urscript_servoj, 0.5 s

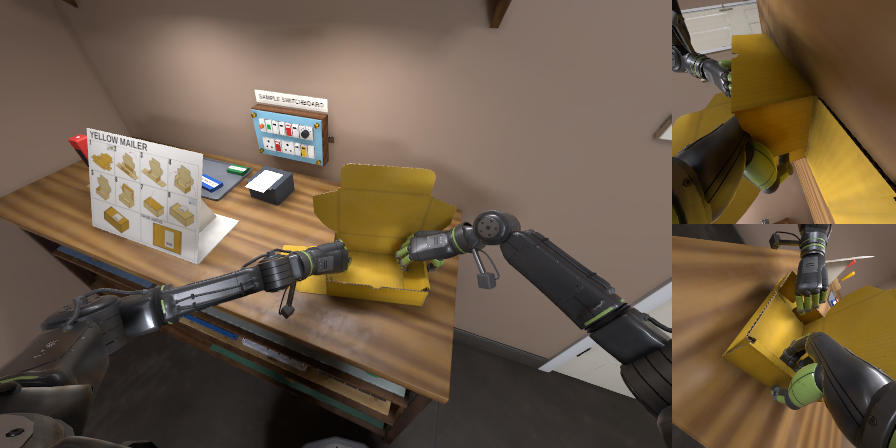R joints 57 33 -61 79 88 -61 -65, 547 -104 41, 24 3 -97, -3 100 2, 37, tips 15 23 124, 21 74 126, 4 77 125, -13 69 122, -28 68 109. L joints 40 43 -66 103 12 -25 -26, 558 111 38, 86 8 -50, -9 100 1, 0, tips 17 -36 105, 21 -50 108, 6 -45 62, -10 -43 56, -22 -42 51. Torso joints 453. Base. Head 12 43. Camera 102 17 587, 71 15 -69, 20 -98 0
servoj([0.9874, 0.5800, -1.0628, 1.3721, 1.5291, -1.0719, -1.1370]) # right
rq_move(155) # right
set_thumb([0.015, 0.023, 0.124]) # right
set_index([0.021, 0.074, 0.126]) # right
set_middle([0.004, 0.077, 0.125]) # right
set_ring([-0.013, 0.069, 0.122]) # right
set_little([-0.028, 0.068, 0.109]) # right
servoj([0.6956, 0.7566, -1.1566, 1.7927, 0.2162, -0.4359, -0.4452]) # left
rq_move(255) # left
set_thumb([0.017, -0.036, 0.105]) # left
set_index([0.021, -0.050, 0.108]) # left
set_middle([0.006, -0.045, 0.062]) # left
set_ring([-0.010, -0.043, 0.056]) # left
set_little([-0.022, -0.042, 0.051]) # left
set_torso([0.453])
set_base([0.000, 0.000, 0.0000])
set_head([0.2019, 0.7589])

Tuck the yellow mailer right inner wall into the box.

servoj([0.8791, 0.6631, -1.0393, 1.5256, 1.3802, -0.8317, -1.1972]) # right
rq_move(190) # right
set_thumb([0.015, 0.030, 0.123]) # right
set_index([0.021, 0.066, 0.125]) # right
set_middle([0.004, 0.072, 0.125]) # right
set_ring([-0.013, 0.069, 0.121]) # right
set_little([-0.028, 0.069, 0.109]) # right
servoj([0.6721, 0.7494, -1.1444, 1.7779, 0.1845, -0.4189, -0.4432]) # left
set_thumb([0.018, -0.043, 0.101]) # left
set_index([0.020, -0.046, 0.106]) # left
set_middle([0.007, -0.045, 0.063]) # left
set_ring([-0.011, -0.042, 0.056]) # left
set_little([-0.021, -0.041, 0.052]) # left
set_base([0.000, 0.000, -0.0003])
